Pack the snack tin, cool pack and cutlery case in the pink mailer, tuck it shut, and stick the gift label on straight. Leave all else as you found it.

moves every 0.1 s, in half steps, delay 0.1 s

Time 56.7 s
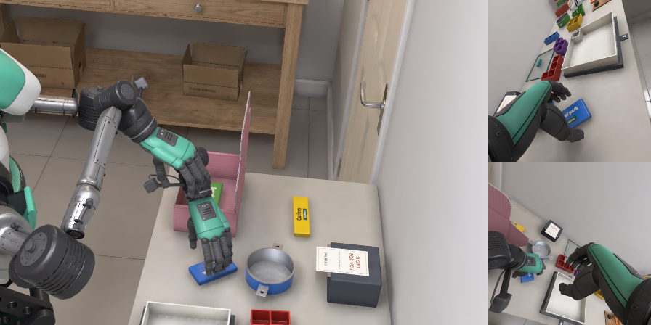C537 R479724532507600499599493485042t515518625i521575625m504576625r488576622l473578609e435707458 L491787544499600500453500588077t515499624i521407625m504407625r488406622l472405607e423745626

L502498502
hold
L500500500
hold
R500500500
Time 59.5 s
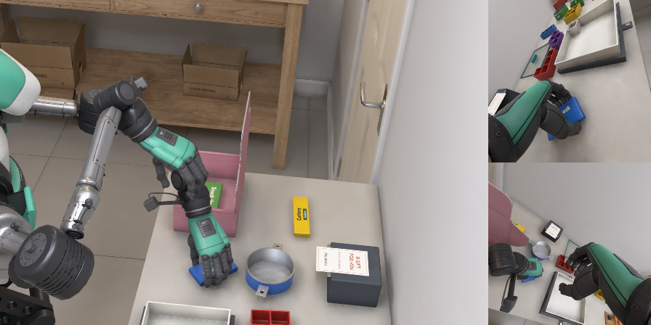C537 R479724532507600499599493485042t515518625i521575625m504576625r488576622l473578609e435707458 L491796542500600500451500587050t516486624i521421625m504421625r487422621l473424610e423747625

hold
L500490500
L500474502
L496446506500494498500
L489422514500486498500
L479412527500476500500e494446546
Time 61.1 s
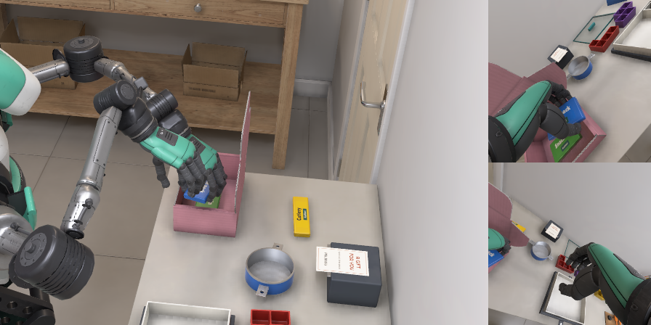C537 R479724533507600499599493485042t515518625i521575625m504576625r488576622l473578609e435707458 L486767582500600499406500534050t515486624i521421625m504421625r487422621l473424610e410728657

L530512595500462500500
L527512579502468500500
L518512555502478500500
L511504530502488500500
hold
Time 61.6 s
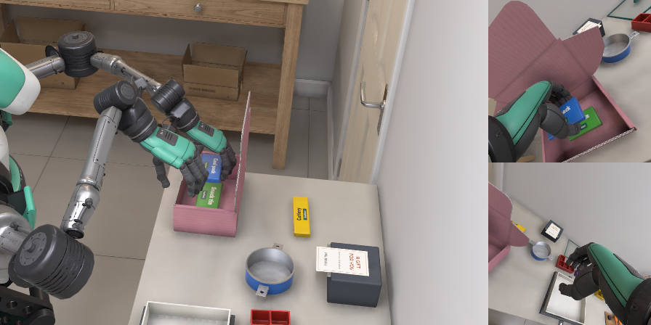C537 R479724533507600499599493485042t515518625i521575625m504576625r488576622l473578609e435707458 L492770600500600499400500510050t515486624i521421625m504421625r487422621l473424610e406728662

hold
hold
hold
hold
L500508498
L498520498500502500500
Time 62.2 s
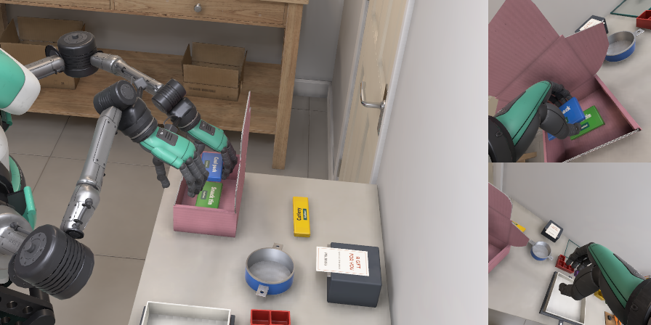C537 R479724533507600499599493485042t515518625i521575625m504576625r488576622l473578609e435707458 L493770600500600500400500510050t515486624i521421625m504421625r487422621l473424610e406728662

L496538496500504500500
L496552494500506500500
L494564494500506500500
L494564494500506500500e496524504
L496552496e498516502
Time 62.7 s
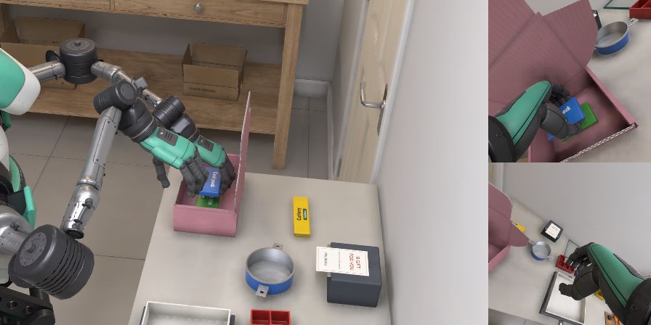C537 R479724533507600499599493485042t515518625i521575625m504576625r488576622l473578609e435707458 L491784598500600500401500514050t515486624i521421625m504421625r487422621l473424610e406735662

L498536496
L498522498
L498512500t500486498i499507499m500504499r500502500
L498506500t500495500i500502500m500501500r500501500
Lt500501500i500499500m500499500r500499500l500499500
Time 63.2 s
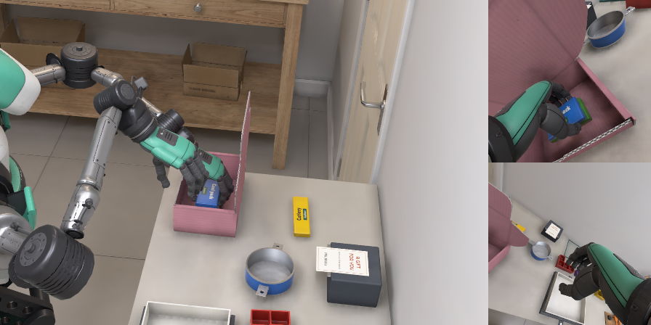C537 R479724532507600499599493485042t515518625i521575625m504576625r488576622l473578609e435707458 L491790598500600500401500515050t515486625i521420625m504421625r487421621l473424610e406737662

Lt500501500m500499500r500499500l500498500
Lt500502500i500498500m500498500r500498500l500497500
Lt500502500i500498500m500497500r500497500l500497500
Lt500506500i500495500m500494500r500494500l500493500
Lt500506500i500494500m500494500r500493500l500489500
hold
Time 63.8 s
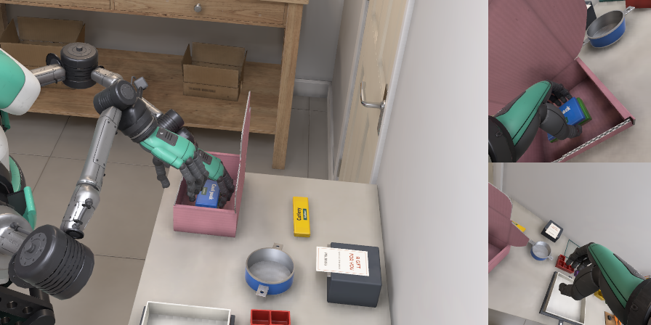C537 R479724532507600499599493485042t515518625i521575625m504576625r488576622l473578609e435707458 L491790598500600500401500515063t515493625i521414625m504414625r487415621l472415610e406737662

Lr500497500
Ll500499500
Ll500499500
Lt500499500
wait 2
R498498488500504500500t500495500i500505500m500505500r500505500l500505500 L500484500
R497498472500510502500t500490500i500510500m500510500r500510500l500510500 L500466500
R494498448502518502500l500509500 L500436500
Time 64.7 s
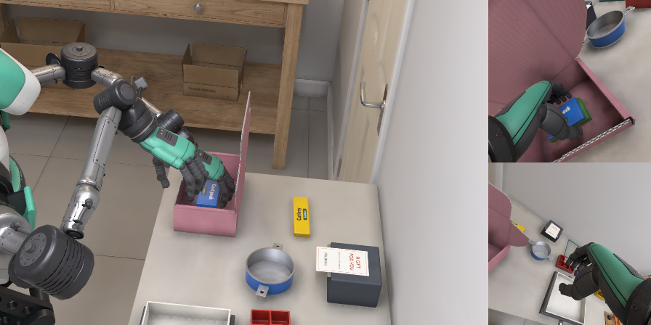C537 R479724531507600499598493483048t515516625i521578625m504578625r488578622l472581609e435708457 L491788598500600500401500515066t515494625i521412625m504413625r487412621l472410609e406736662

R491500432502524502500 L496418500
R494498438500520502500 L478418501e486460513
R496498458500514502500 L458434504
R497498480 L452462508
R498500496 L458486506
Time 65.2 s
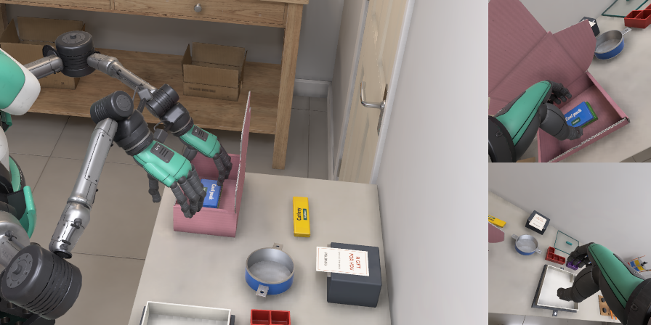C537 R478724518505600499595495468062t515509625i521585625m504585625r488585622l472588609e430713452 L485770598500600500401500515066t515494625i521412625m504412625r487412621l472410609e402728666

L476498503
hold
hold
R500500498500502500500
hold
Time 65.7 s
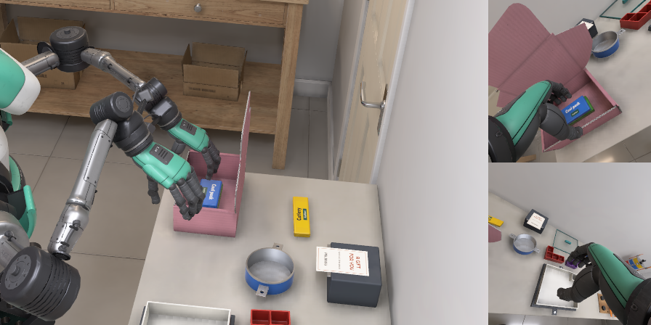C537 R478724518505600499595495468062t515508625i521585625m504585625r488585622l472588609e431712452 L481770599500600500401500515066t515494625i521412625m504412625r487412621l472410609e400728667

hold
hold
B501497506
B502492517
B503486531
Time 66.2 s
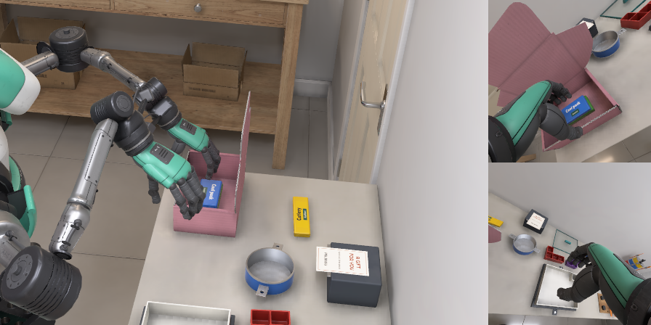C537 R479724519505600499595495469062t515508625i521585625m504585625r488585622l472588609e433712452 L481770601500600500401500513066t515494625i521412625m504412625r487412621l472410609e399728667

B504481542
R502500498 B505476553
B507472562
B508469570
B509467575
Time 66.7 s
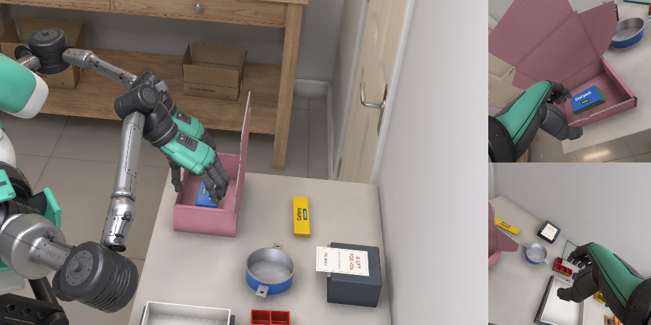C537 R492724533505600500599495489062t515508625i521585625m504585625r488585622l472588609e460712458 L477770613500600500400500493066t515494625i521412625m504412625r487412621l472410609e384728662

B509466579
B510465581
B510465580
B509466577
B508468572
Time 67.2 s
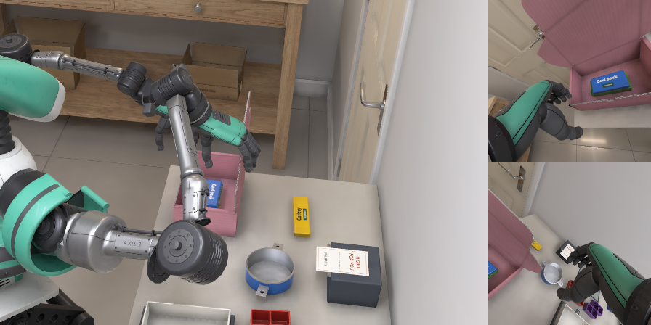C537 R505724557504600501598495517062t515508625i521585625m504585625r488585622l472588609e495712476 L468770630500600500406500465066t515494625i521412625m504412625r487412621l472410609e364728650

B507471565
B506475556
B505480546
B504485534
B502490522
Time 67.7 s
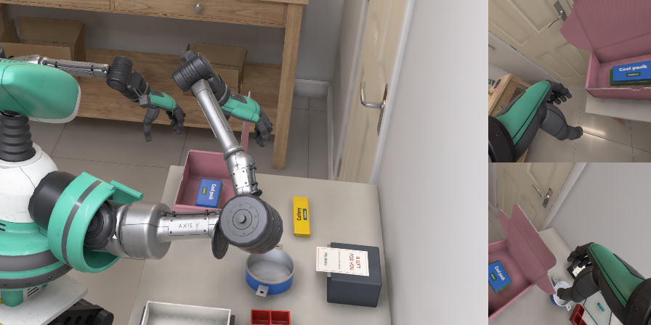C537 R510724574504600502593495535062t515508625i521585625m504585625r488585622l472588609e515712494 L460770639500600500415500448066t515494625i521412625m504412625r487412621l472410609e354728640

hold
hold
hold
hold
hold
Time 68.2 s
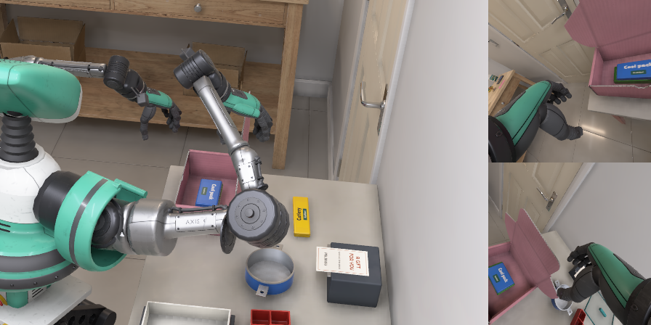C537 R509724576504600502593495537062t515508625i521585625m504585625r488585622l472588609e517712495 L459770640500600500415500447066t515494625i521412625m504412625r487412621l472410609e353728639

hold
hold
hold
hold
R512508492500502500500
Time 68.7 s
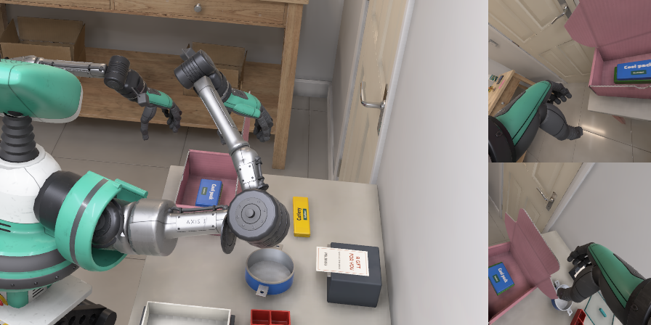C537 R509724576504600502593495537062t515508625i521585625m504585625r488585622l472588609e517712495 L459770640500600500415500447066t515494625i521412625m504412625r487412621l472410609e353728639

R527518483500506500500
R549536476500510502500
R565552475500514502500
R574566493500516502500
R575572513498518502500
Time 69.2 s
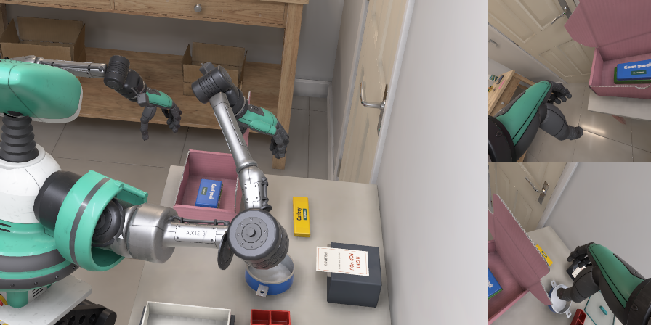C537 R523735572503600502596497528062t515508625i521585625m504585625r488585622l472588609e517721488 L459770640500600500415500447066t515494625i521412625m504412625r487412621l472410609e353728639

R571574529498520502500
R569574533500520500500
R569574533500518500500
R569576533500518500500
R567578535502518500500e505492532
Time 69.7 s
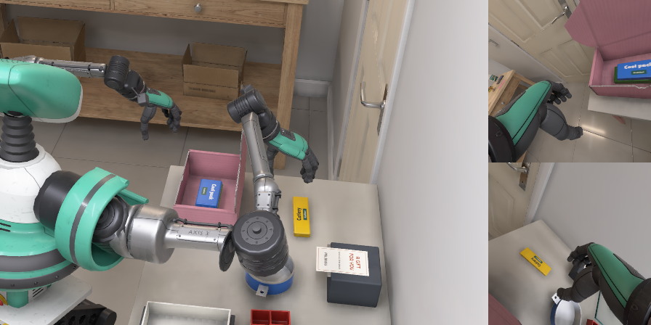C537 R541754579501600500599499511062t515508625i521585625m504585625r488585622l472588609e519724493 L459770640500600500415500447066t515494625i521412625m504412625r487412621l472410609e353728639

R560580540502518502500e507490538
R544582544502514500500e510498548
R524590549500512500500e510504556
R508590554500508500500e506502562
R496586554502506500500
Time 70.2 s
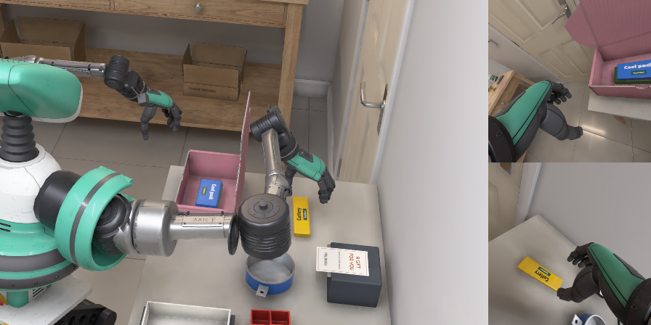C537 R551777591500600499600500499062t515508625i521585625m504585625r488585622l472588609e521723506 L459770640500600500415500447066t515494625i521412625m504412625r487412621l472410609e353728639

R494566542
R493544528502502500500
R496520512
hold
hold
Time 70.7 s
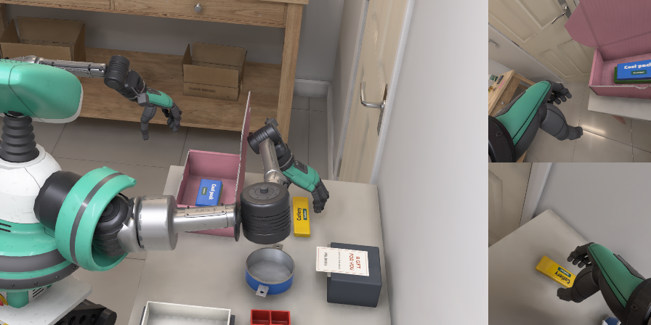C537 R550787597500600500600500498062t515508625i521585625m504585625r488585622l472588609e521725513 L459770640500600500415500447066t515494625i521412625m504412625r487412621l472410609e353728639

hold
R500506502
R500516502
R502532500500502500500
R504540500
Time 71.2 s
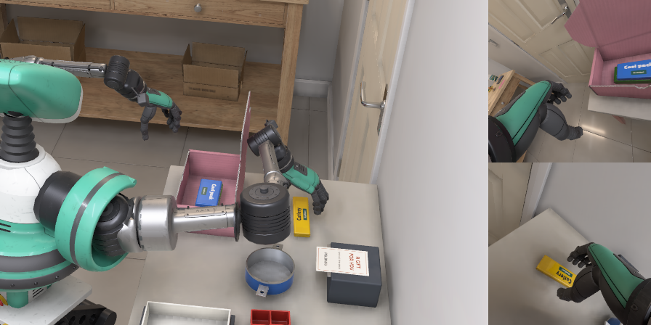C537 R550790597500600500600500497062t515508625i521585625m504585625r488585622l472588609e521725514 L459770640500600500415500447066t515494625i521412625m504412625r487412621l472410609e353728639

R504536500
R504524500
hold
hold
hold
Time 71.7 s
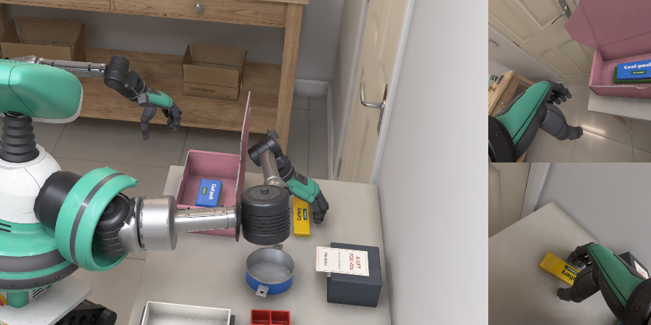C537 R551796598500600500600500497062t515508625i521585625m504585625r488585622l472588609e521727515 L459770640500600500415500447066t515494625i521412625m504412625r487412621l472410609e353728639

Rt500506500i500495500m500495500r500495500l500494500
Rt500511500i500489500m500489500r500489500l500488500
Rt500512500i500488500m500488500r500488500l500489500
Rt500511500i500488500m500488500r500488500l500489500
Rt500503500i500495500m500495500r500494500l500495500
Rt500500499i500499500m501500500r500498500l500495500
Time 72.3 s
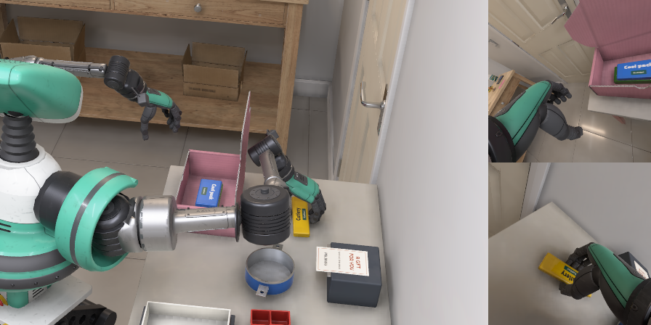C537 R551796598500600500600500497037t515520625i521572626m504572625r488571622l472572609e521727515 L459770640500600500415500447066t515494625i521412625m504412625r487412621l472410609e353728639

Rt500508498i500497499m500500499r500499499
Rt501515497i500494498m500498499r500498499
Rt501518496i500491498m500496499
hold
Rt500517496i500490498m500495499l500498500
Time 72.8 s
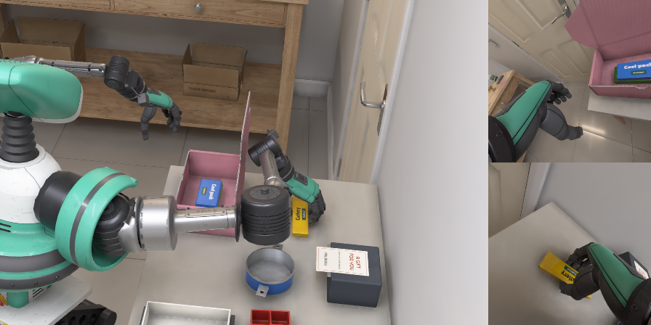C537 R551796597500600500600500497036t516521624i521571625m504572625r487571622l472569609e521727515 L459770640500600500415500447066t515494625i521412625m504412625r487412621l472410609e353728639

hold
hold
R498488500
R500474500
R500450500500498500500
R500430500500492500500
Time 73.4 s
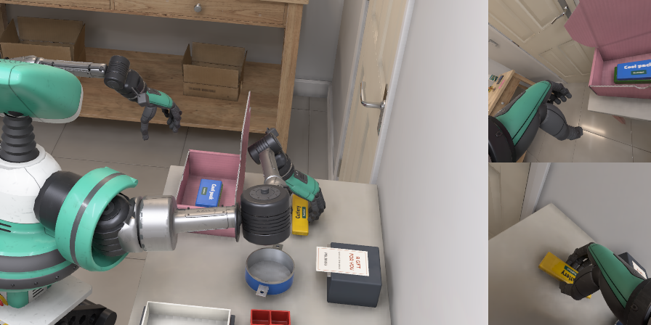C537 R551793597500600500600500497035t515521624i521571625m504572625r487571622l472568609e521726514 L459770640500600500415500447066t515494625i521412625m504412625r487412621l472410609e353728639

R500414500500482500500
R500406500500474500500e499478470
R500404498500470500500e495478470
R500410500500470500500e495478476
R500436500498476500500
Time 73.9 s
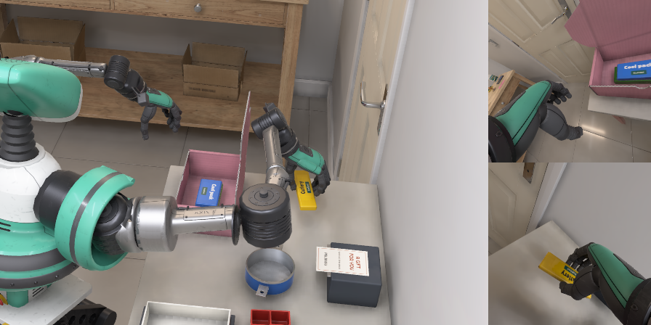C537 R551770597500600501599500516035t515521624i521571625m504572625r487571622l472568609e520721507 L459770640500600500415500447066t515494625i521412625m504412625r487412621l472410609e353728639

R500456500500484500500
R500478500
R500492500500498500500
hold
Rt499516497
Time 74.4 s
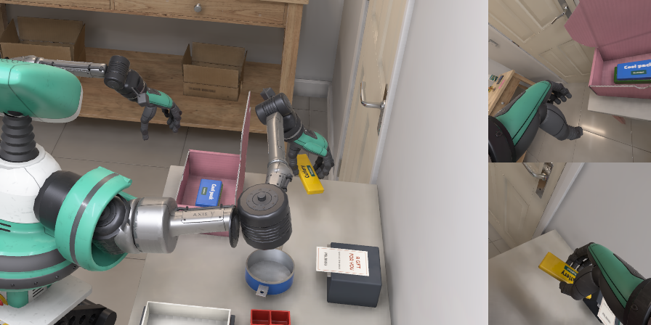C537 R551762597500600500597500526035t515521624i521571625m504572625r487571622l472568609e520720506 L459770640500600500415500447066t515494625i521412625m504412625r487412621l472410609e353728639

hold
hold
R500500498
hold
hold
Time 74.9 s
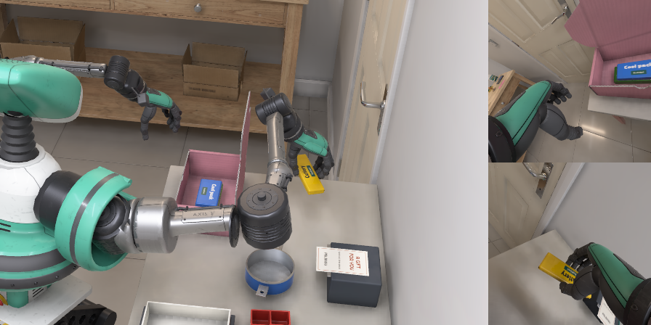C537 R551762597500600500597500526035t515521624i521571625m504571625r487571622l472568609e520720505 L459770640500600500415500447066t515494625i521412625m504412625r487412621l472410609e353728639

hold
R500500500 B500501498
B500505492
B501512483
B501519474
B502525465
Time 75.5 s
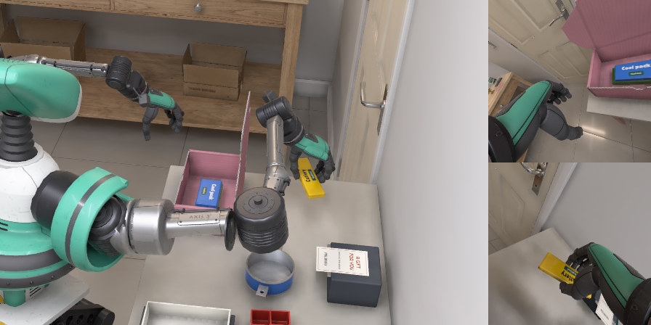C537 R551763592499600500598500522035t515521624i521571625m504571625r487571622l472568609e516720502 L461770639500600500413500450066t515494625i521412625m504412625r487412621l472410609e354728643

B502530456
B503535448
B503540441
B504545435
B505549429
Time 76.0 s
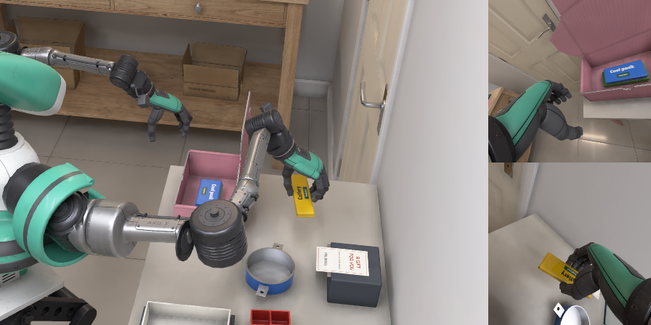C537 R545763573500600500600500503035t515521624i521571625m504571625r487571622l472568609e493720491 L466770636500600500405500468066t515494625i521412625m504412625r487412621l472410609e362728659

B506552424
B506555420
R500500502 B506557417
B506558415
B507559414
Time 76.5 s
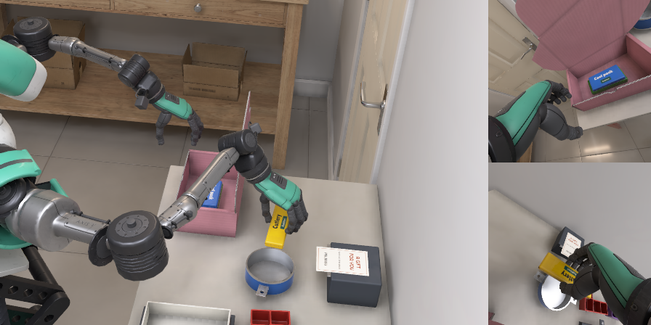C537 R529762546500600500597500474035t515521624i521571625m504571625r487571622l472568609e457720482 L471770629500600500400500496066t515494625i521412625m504412625r487412621l472410609e379728682

B507559414
B507558415
B506556418
B506554421
B505551425
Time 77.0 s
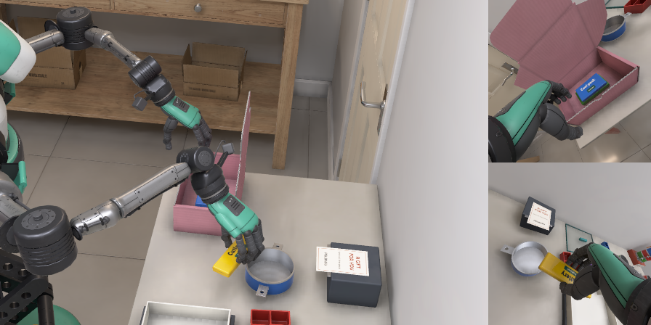C537 R506762525500600500584500446035t515521624i521571625m504571625r487571622l472568609e418720485 L476770621500600500404500526066t515494625i521412625m504412625r487412621l472410609e403728698

B505548430
B504544436
B503540442
B502534449
B502529458
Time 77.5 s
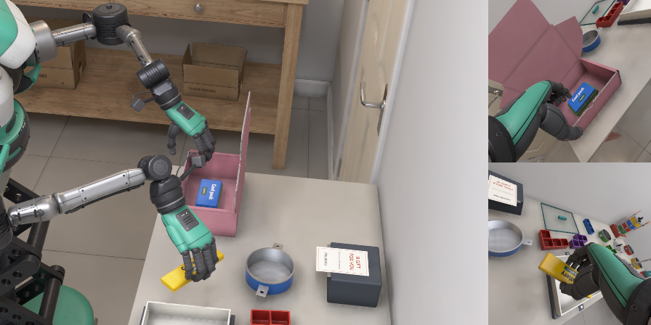C537 R485762513500600500570500429035t515521624i521571625m504571625r487571622l472568609e390720494 L477770614500600500412500547066t515494625i521412625m504412625r487412621l472410609e424728706

B502523466
B501517475
B501511484
hold
hold
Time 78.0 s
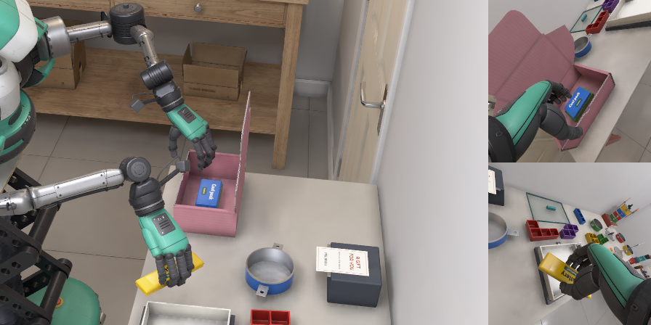C537 R477762510500600500564500423035t515521624i521571625m504571625r487571622l472568609e381720499 L477770612500600500416500554066t515494625i521412625m504412625r487412621l472410609e432728707

hold
hold
hold
hold
R501498518500496500500 L501498518
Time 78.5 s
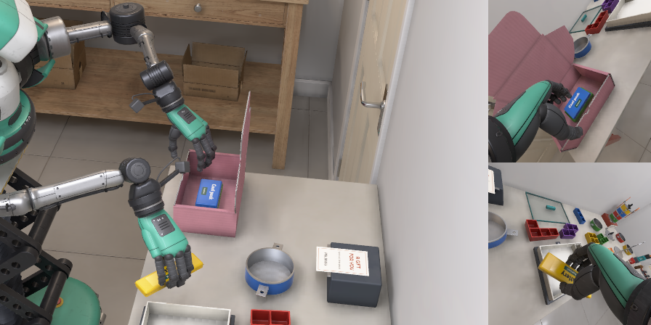C537 R477762510500600500564500423035t515521624i521571625m504571625r487571622l472568609e381720499 L477770612500600500416500554066t515494625i521412625m504412625r487412621l472410609e432728707

R503500536500490500500 L501498536
R507500568500484500500 L501496566
R508500592500478500500 L502494590
R510500608500472500500 L504492608
R510502610500470500500 L502492610e443500574
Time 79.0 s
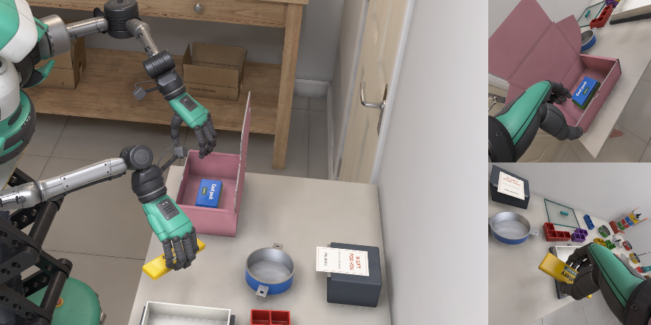C537 R479763528500600500576500434035t515521624i521571625m504571625r487571622l472568609e386718502 L478769629500600500416500554066t515494625i521412625m504412625r487412621l472410609e423730721

R512502608500470500500 L502494608e437498573
R512504606502470500500e539482526 L502494606
R514504608502468500500e541480530 L502492608
R514502608500468500500 L504492608
R516504607500470500500 L502494608
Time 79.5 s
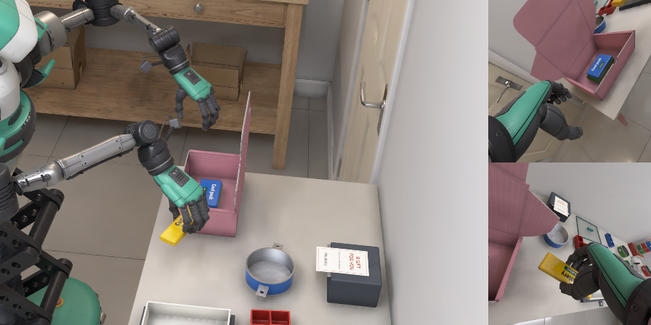C537 R483764556500600500591500458035t515521624i521571625m504571625r487571622l472568609e397714509 L479767657500600500416500554066t515494625i521412625m504412625r487412621l472410609e406730738

R518508605502474500500 L502494608
R518510605502476500500 L504492608
R518510605502478500500 L504492608
R520512605500480500500 L502492608
R520514605500482498500e549492564 L502494608
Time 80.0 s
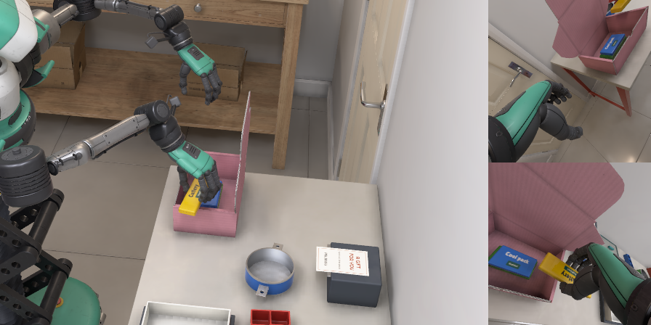C537 R488766584499600500598501478035t515521624i521571625m504571625r487571622l472568609e410713522 L479765685500600499416500554066t515494625i521412625m504412625r487412621l472410609e391732746

R520516603502484498500 L506496604
R520514597502486498500 L511500586
R515510575500488500500 L517504513
R510508550500492500500i499490498m501495498 L518512439
R505504522 L516514395502500500500e551492482
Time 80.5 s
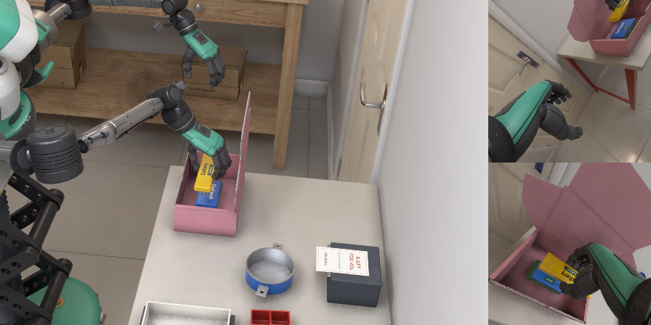C537 R492770606499600500599501490035t515521624i521571625m504571625r487571622l472568609e420713537 L483766696500600499416500554066t515494625i521412625m504412625r487412621l472410609e389733746

L512512387
L508506390
L498506394
L474486411
L451468432
